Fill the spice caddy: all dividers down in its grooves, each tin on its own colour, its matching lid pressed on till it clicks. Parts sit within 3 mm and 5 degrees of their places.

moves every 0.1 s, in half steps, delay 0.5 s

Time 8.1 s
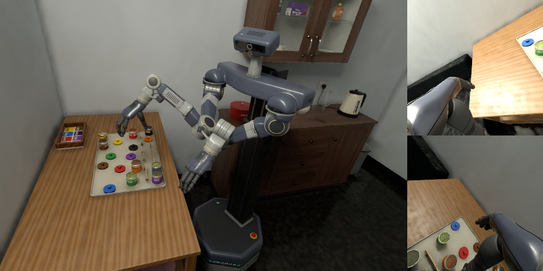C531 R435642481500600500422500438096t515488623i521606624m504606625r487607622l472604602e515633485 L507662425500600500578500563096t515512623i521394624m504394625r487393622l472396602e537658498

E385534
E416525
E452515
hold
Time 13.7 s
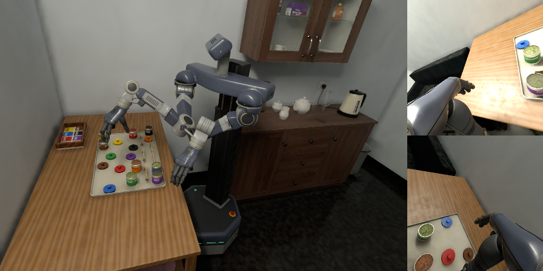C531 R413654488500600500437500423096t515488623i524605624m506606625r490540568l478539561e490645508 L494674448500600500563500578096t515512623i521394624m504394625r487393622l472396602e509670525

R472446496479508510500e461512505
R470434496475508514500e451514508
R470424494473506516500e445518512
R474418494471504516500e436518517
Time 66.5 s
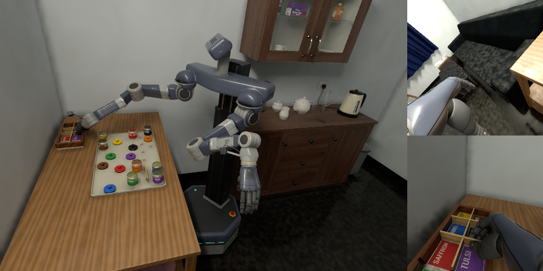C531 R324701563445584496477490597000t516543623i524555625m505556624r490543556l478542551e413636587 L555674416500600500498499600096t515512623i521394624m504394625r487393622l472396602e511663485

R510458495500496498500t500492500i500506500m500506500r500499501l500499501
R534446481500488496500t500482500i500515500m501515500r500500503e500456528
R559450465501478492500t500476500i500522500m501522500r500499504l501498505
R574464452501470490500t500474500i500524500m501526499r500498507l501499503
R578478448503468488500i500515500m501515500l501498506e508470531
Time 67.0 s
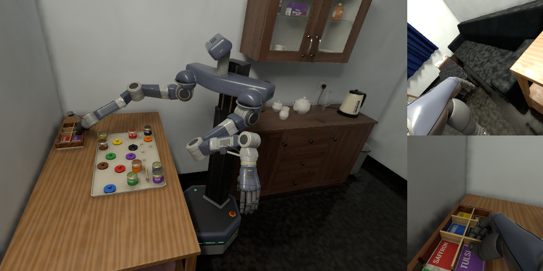C531 R324700563446584496477490597004t515540624i524558625m505559625r490543556l478542551e413635588 L554674416500600501498499600096t515512623i521394624m504394625r487393622l472396602e511663485

R581484446503468488500i499507500r500500503e505472518
R581486446505466486500r500500502l500499504e505474514
R581486444505466488500r500500502e505478512
R583486444505468488500r500499502e504480506
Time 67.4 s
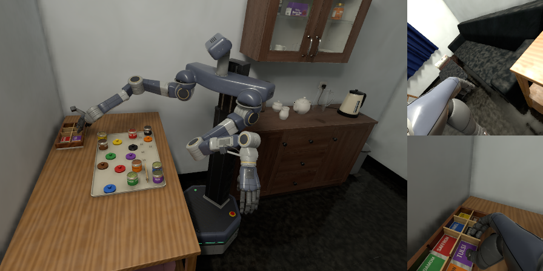C531 R332691557450586490465491593040t515521624i524575625m506576625r490543559l478540554e413627594 L555674416500600500498500600096t515512623i521394624m504394625r487393622l472396602e511663485

R581490444505468488500e500484496
R581494444507466489500e499486490
R581496444507466491500e497488484
R581498444507466491500e496492478
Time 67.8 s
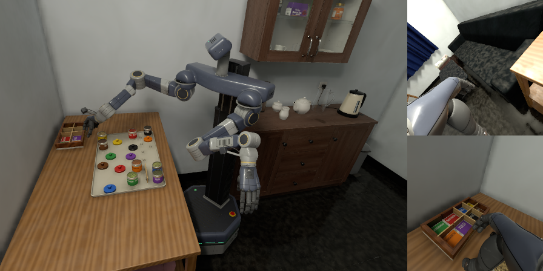C531 R352688544463591481440492579065t515507624i523586625m507587625r490541564l478539559e415620601 L555674416500600500498500600096t515512623i521394624m504394625r487393622l472396602e511663485

R581498444509466491500e494492471
R581498444509466491500e495490465
R581498444511468491500
R581498444511466493500
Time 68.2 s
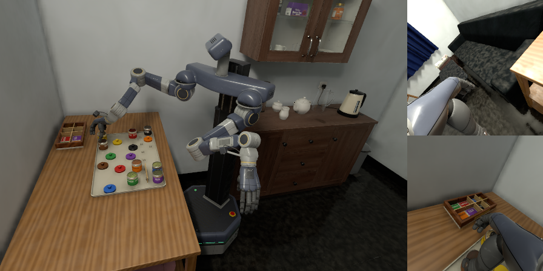C531 R371687532476595478422494562065t515507624i523586625m507587625r490540566l478539559e415616600 L555674416500600500498499600096t515512623i521394624m504394625r487393622l472396602e511663485

R581498442510466495500e494494449
R581498444510468495500e494494445
R583498444510466495500e497498442
R583500442510466495500e499500438
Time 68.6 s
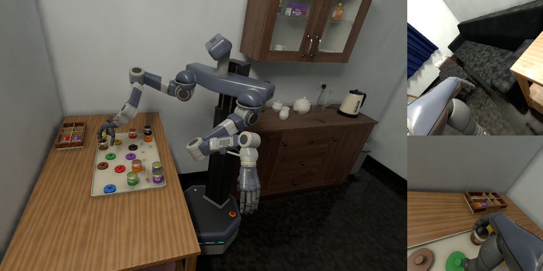C531 R386687521486597480410496542065t515507624i523586625m507587625r490540566l478539559e414614595 L555674416500600500498500600096t515512623i521394624m504394625r487393622l472396602e511663485

R581500442512466497500e504498428
R581498444512466497500e508496428
R579500446512468497500e510500431
R572504450510472499500e511508433
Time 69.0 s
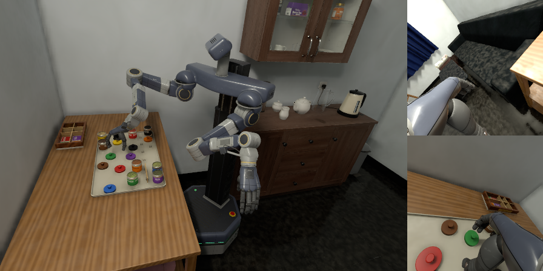C531 R407687507495599487401497515065t515507624i523586625m507587625r490540566l478539559e413613581 L555674416500600500498500600096t515512623i521394624m504394625r487393622l472396602e511663485

R555512464508478499500e510510449
R536518479504486500500
R517512489502492500500
R506504498
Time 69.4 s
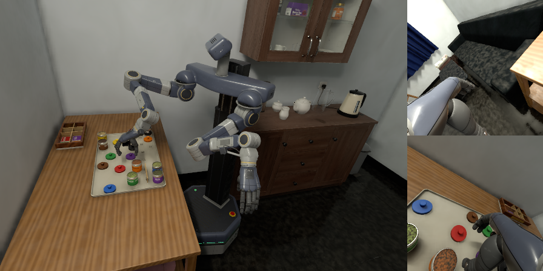C531 R424687495500600496401499489065t515507624i523586625m507587625r490540566l478539559e414613566 L555674416500600500498499600096t515512623i521394624m504394625r487393622l472396602e511663485

hold
hold
hold
hold
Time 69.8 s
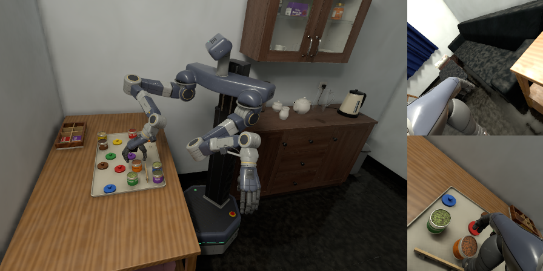C531 R433690490500600500403500477065t515507624i523586625m507587625r490540566l478539559e416615557 L555674416500600501498499600096t515512623i521394624m504394625r487393622l472396602e511663485

R502512504498502500500t500506500i500494500m500495500
R501526508
R501528508t500506500m500495500
R502522504t499505500i500495500m500495500
Ri500495500m500495500
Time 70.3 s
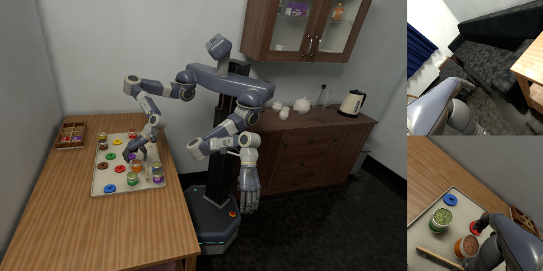C531 R433690490500600500403500477065t515507624i523586625m507587625r490540566l478539559e416615557 L555674416500600501498499600096t515512623i521394624m504394625r487393622l472396602e511663485

R502502500t500504500i500495500m500495500
Rt500504500i500495500m500495500
Rt500499500i500501500m500495500
Rt500502500i500499500m500499500
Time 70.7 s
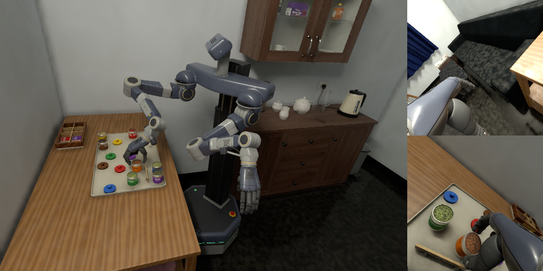C531 R433695491500600499403500478053t516513624i523581625m507582625r490540566l478539559e416619557 L555674416500600501498499600096t515512623i521394624m504394625r487393622l472396602e511663485

Rt501509499i500496499m500497499r500500499l501500499
Rt501517498i499493499m500495499r500500497l501500497
Rt501518497i499492499m499493498
Rt501518497i499491499m499491498r500500497
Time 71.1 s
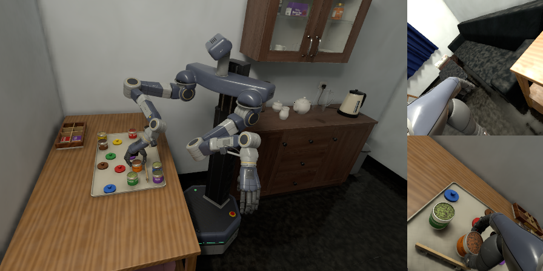C531 R433696491500600499403500478046t515516624i524576625m507577625r490540566l478539559e416619557 L555674416500600501498499600096t515512623i521394624m504394625r487393622l472396602e511663485

R498496500i499490499r500500497l501501497
R492484493m500491498
R481470482r500500497e502480500
R465464463r500500497l500500498e504476494
R452462448e507484487
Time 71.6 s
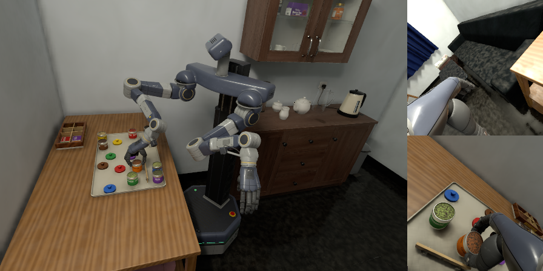C531 R433696491500600499403500478044t515518624i523576625m506576625r490540563l479539557e416619557 L555674416500600501498499600096t515512623i521394624m504394625r487393622l472396602e511663485

R446466442e508494481
R446476444r500501498l500501499e508500479
R459490457e508506477
R472500472e505508484
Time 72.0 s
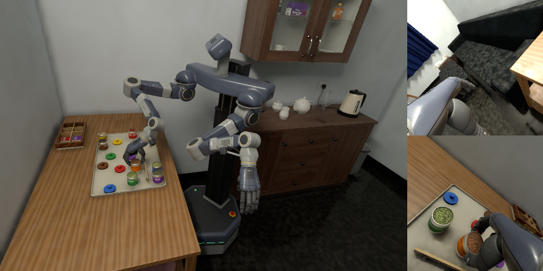C531 R430692488500600499403500478043t515517624i523575626m506576625r490540560l479540554e416616557 L555674416500600501498499600096t515512623i521394624m504394625r487393622l472396602e511663485

R487502487r499501499l500501499
hold
hold
hold
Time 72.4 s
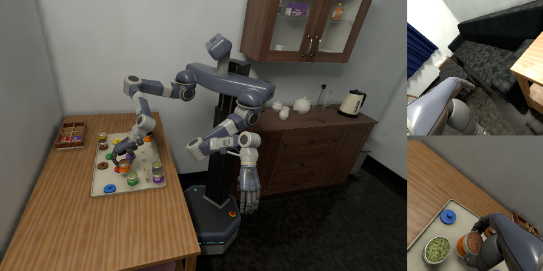C531 R420686476501600500403500478043t515517624i523575626m506576625r490540558l479540552e418615554 L555674416500600500498499600096t515512623i521394624m504394625r487393622l472396602e511663485

R502498502
hold
R502506502498500500500
R502522502496500500500t500518497r500501499
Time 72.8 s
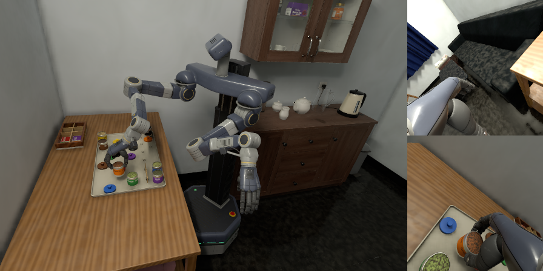C531 R416687472500600500403500478043t515517624i523575626m506576625r490542556l478541551e418616552 L555674416500600501498499600096t515512623i521394624m504394625r487393622l472396602e511663485

R502534502496500500500
R502534502
R500528502
R500518500
R502510500
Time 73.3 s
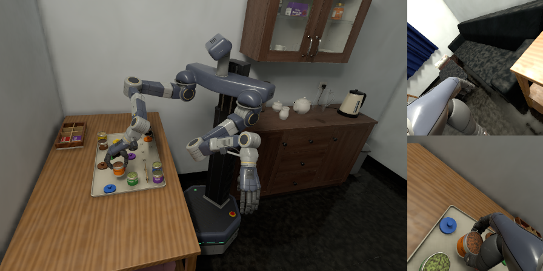C531 R416688472500600499403500478043t515517624i523575626m506576625r490542556l478541551e418617552 L555674416500600501498499600096t515512623i521394624m504394625r487393622l472396602e511663485

R502502502
hold
hold
Rt502518497
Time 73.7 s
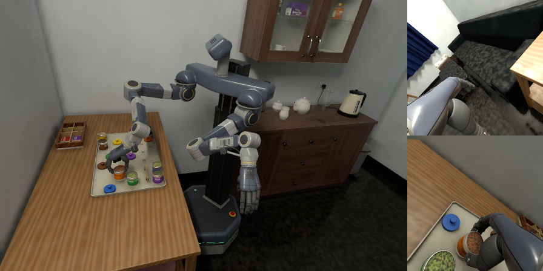C531 R416695472500600497403500478043t514517624i523575626m506576625r490543556l478541551e418621552 L555674416500600501498499600096t515512623i521394624m504394625r487393622l472396602e511663485

R502500502t501509499i500496499m500496499
Rt499500500i500500501m500499500
Rt500499500i500502500m500502500
Rt500497500i500503500m500503500
R502492502t500497500i500504500m500504500
R502478500t500493500i500508500m500507500r500499502l500499501e502484498
R506468504498500500500t501494500i500506500m500505500r500498506l501497503e500476506
R515466511496498500500t501496500r500499505l500498505
R530470524492498497500t501499500r500499503l500499503
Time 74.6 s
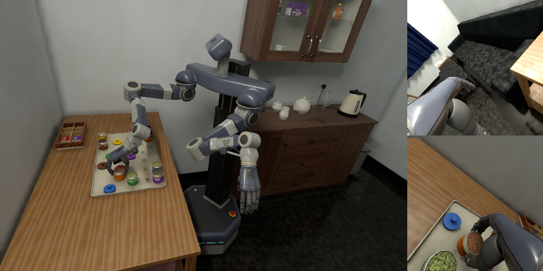C531 R416696472500600497403500478047t514515624i524577626m506577625r490543556l478541551e418622552 L555674416500600501498499600096t515512623i521394624m504394625r487393622l472396602e511663485

R551478538488496497500r500500502l500500502
R566488549484496497500r500500502l500501503e487494543
R576496556482494495500r500500502e489500541
R576500554482494495500r500500502l501501503e491502535
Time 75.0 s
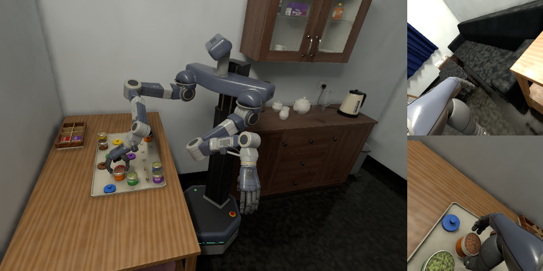C531 R417691473501600496403500477060t514509624i524584626m506584625r490541559l479539553e417617553 L555674416500600501498499600096t515512623i521394624m504394625r487393622l472396602e511663485

R570504550482496495500r500500502e492510529
R557510543486496495500r500500502l501500501e494518522
R540514529490498497500r500500502l500499501e497518508
R523512516
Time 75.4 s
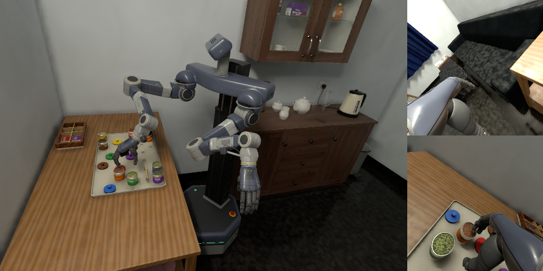C531 R428687481503599486403500475060t515509624i524584626m506584625r490541562l478539557e415616562 L555674416500600501498499600096t515512623i521394624m504394625r487393622l472396602e511663485

R509506507498498500500
hold
hold
hold
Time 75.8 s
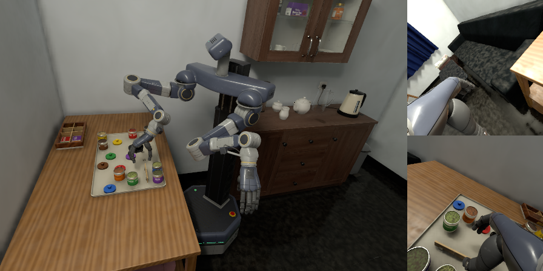C531 R442689491508596475404500471060t515509624i524584626m506584625r490541565l479540559e413619567 L555674416500600501498499600096t515512623i521394624m504394625r487393622l472396602e511663485

hold
hold
hold
hold
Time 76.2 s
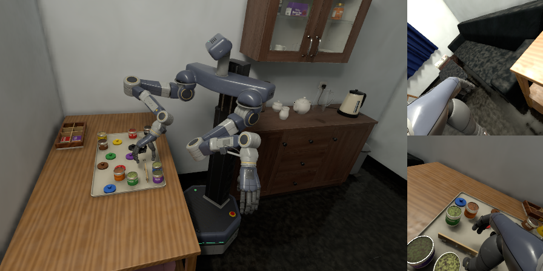C531 R444690492508596473404500471060t515509624i524584626m506584625r490541566l478539560e413620567 L555674416500600501498499600096t515512623i521394624m504394625r487393622l472396602e511663485

R500518502502500500500
R500536502
R502544502
R502544502e501526490
R502536500e503518490
R502524500
R502512502
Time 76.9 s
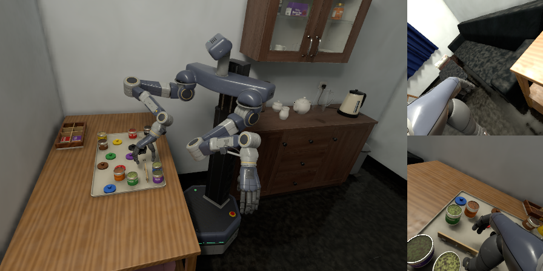C531 R444694492508596474404500471060t515509624i524584626m506584625r490541566l478539560e413622566 L555674416500600501498499600096t515512623i521394624m504394625r487393622l472396602e511663485

hold
hold
hold
Rt500505500i500496500m500495500
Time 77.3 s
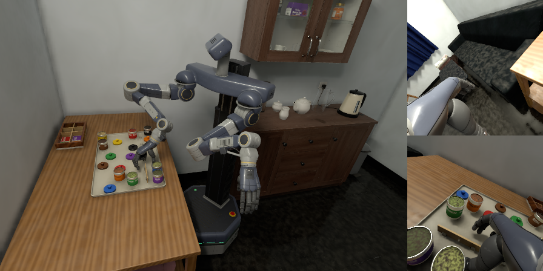C531 R444702492508596474404500470060t515509624i524584626m506584625r490541566l478539560e413627565 L555674416500600501498499600096t515512623i521394624m504394625r487393622l472396602e511663485

hold
Rt500505500i500496500m500495500
Rt500504500i500495500m500495500
Rt500504500i500495500m500495500
Rt500504500i500495500m500495500
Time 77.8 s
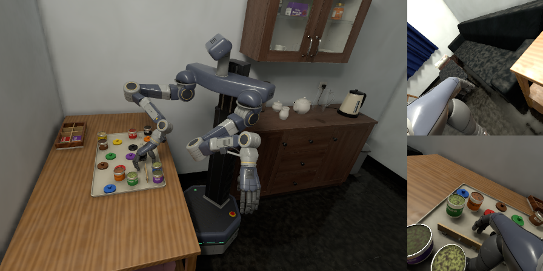C531 R444703492508596474404500470059t515510624i524584626m506583625r490541566l478539560e413627565 L555674416500600501498499600096t515512623i521394624m504394625r487393622l472396602e511663485

Rt500504500i500494500m500495500
Rt500504500i500494500m500495500
Rt500504500i500494500m500495500
Rt500504500i500494500m500495500
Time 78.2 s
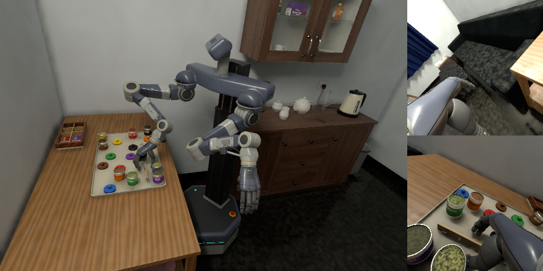C531 R444703492508596474404500470048t515515624i524578626m506577625r490541566l478539560e413627565 L555674416500600501498499600096t515512623i521394624m504394625r487393622l472396602e511663485

Rt500505500i500493500m500495500
Rt500505500i500493500m500495500
Rt500505500i500493500m500495500
Rt500505500i500493500m500495500
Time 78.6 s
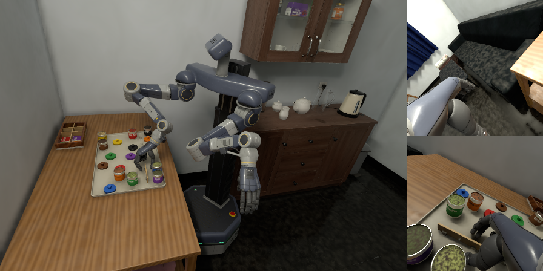C531 R444703492508596474404500470035t515520624i524570626m506570625r490541566l478539560e413627565 L555674416500600501498499600096t515512623i521394624m504394625r487393622l472396602e511663485

Rt500505500i500493500m500495500
Rt500505500i500493500m500495500
Rt500505500i500493499m500495500
Rt500505500i500494499m500495500
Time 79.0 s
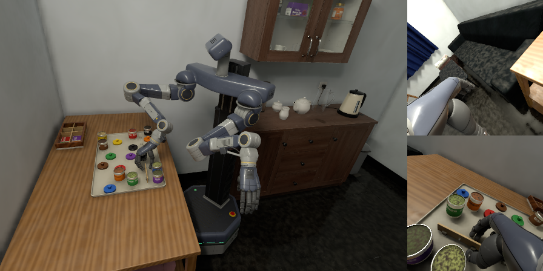C531 R444703492508596474404500470024t515525625i524563626m506565625r490541566l478539560e413627565 L555674416500600501498499600096t515512623i521394624m504394625r487393622l472396602e511663485

Rt500505500m500499500
Rt500506500i500499500
Rt500506500
Rt500509497i498495498m500495498
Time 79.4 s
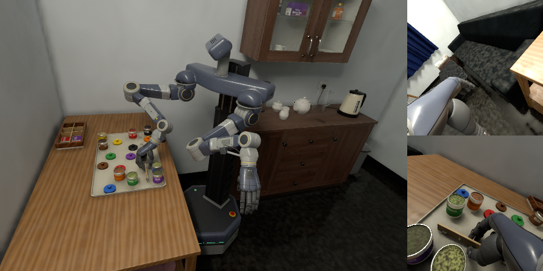C531 R444703492508596474404500470010t515531625i524554626m506558626r490541566l478539560e413627565 L555674416500600501498499600096t515512623i521394624m504394625r487393622l472396602e511663485

Rt503524489i496485493m499486493r500500498l501500498
Rt505538478i493477488m498479488r500500497
R498488504t506541474i492475486m498481488l501501497
R491470507498504500500m498481489r500500497
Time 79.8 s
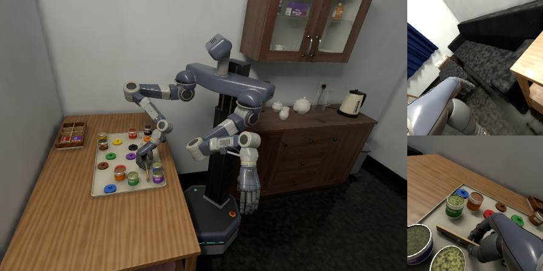C531 R444703492508596474404500470004t515536625i524553626m506557626r490541566l478539560e413627565 L555674416500600501498499600096t515512623i521394624m504394625r487393622l472396602e511663485

R471458518498512500500i491475487r500500497l501500497e495474532
R441460531500522500500t506540475i492474486m498483490l500500498e494470550
R422468542500530500500r500500497l500500498e495472560
R414476547500534500500l500500498e497478564
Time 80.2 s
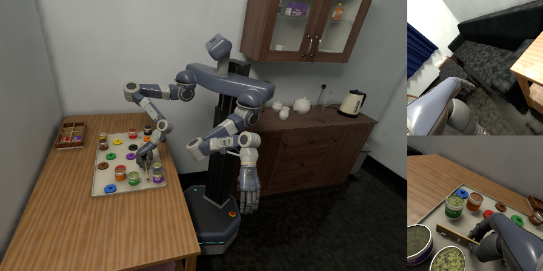C531 R443702493508596474404500471000t516539624i525551625m507552624r490541563l479539558e413627565 L555674416500600501498499600096t515512623i521394624m504394625r487393622l472396602e511663485

R412482549500536500500e502482556
R412484549500536500500r500501497l500501498e504486552
R414482547500536500500e504488550
R412482547500536502500e504490544
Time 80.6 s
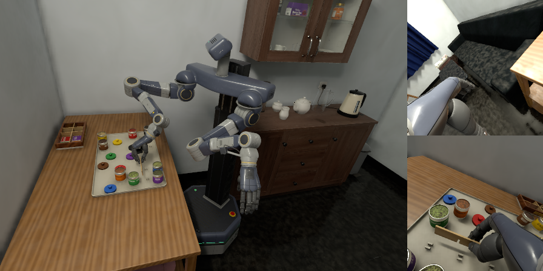C531 R432694498504596473401500486000t515540623i524551626m506553624r490540560l479540555e412621575 L555674416500600501498499600096t515512623i521394624m504394625r487393622l472396602e511663485

R412482547500536502500i492474485r499501499l500501499e507488535
R414482547500536500500e506492531
R414482547500536500500e506492525
R414484549500536500500
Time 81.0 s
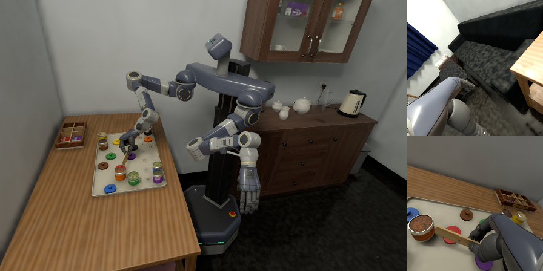C531 R412690509497596472401501513000t515540623i524551626m505553624r490541557l478541552e412617588 L555674416500600501498499600096t515512623i521394624m504394625r487393622l472396602e511663485

R414486547500536502500
R412488545502536502500e500502504
R414494547502534500500e498502496
R414496547500534500500e497506490
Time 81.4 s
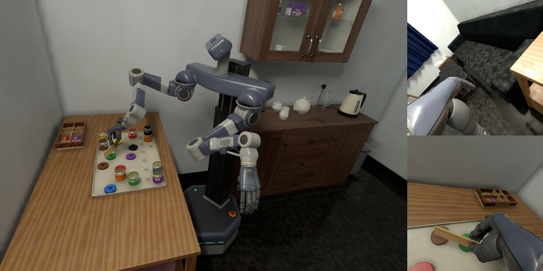C531 R392687519490596474408501539000t515539623i524551626m505553624r490542556l478542551e414615596 L555674416500600500498500600096t515512623i521394624m504394625r487393622l472396602e511663485

R414500547500536500500e495512486
R412504545500536502500e494518479
R414508545500536502500e492522471
R414510545500536502500e491524461
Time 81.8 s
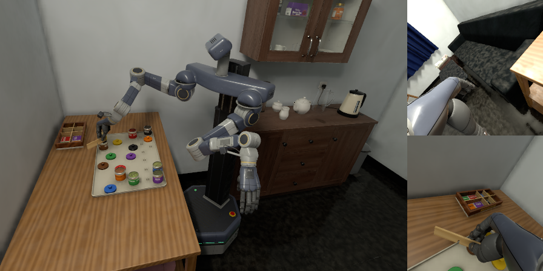C531 R371685529483596478422500562000t515539623i524551626m505553624r490542556l478542551e414616598 L555674416500600500498500600096t515512623i521394624m504394625r487393622l472396602e511663485

R416508544500534502500e492524453
R418510544502532500500e494528443
R433512537502528500500e495530437
R454516524500520502500
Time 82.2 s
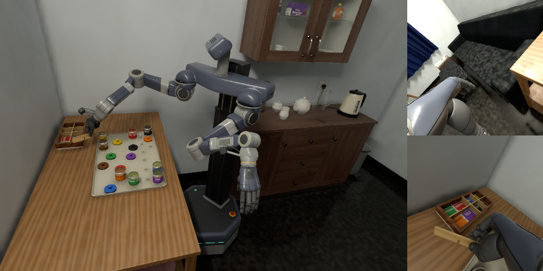C531 R351686539478596483442501581000t514539623i524551626m505553624r490542556l478542551e413619594 L555674416500600500498500600096t515512623i521394624m504394625r487393622l472396602e511663485

R475514514500512502500
Rt508540476i491473485m499483490r500501499l500500499
hold
hold
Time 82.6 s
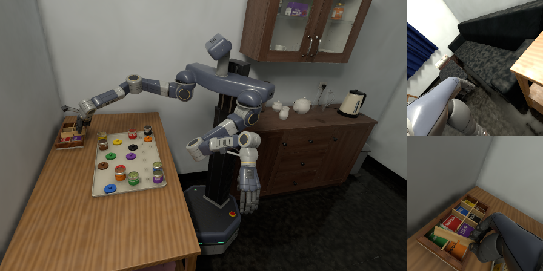C531 R335689548476596489461501592000t514539623i524551626m505553624r490542556l478542551e412623586 L555674416500600500498500600096t515512623i521394624m504394625r487393622l472396602e511663485

hold
hold
hold
R504496498
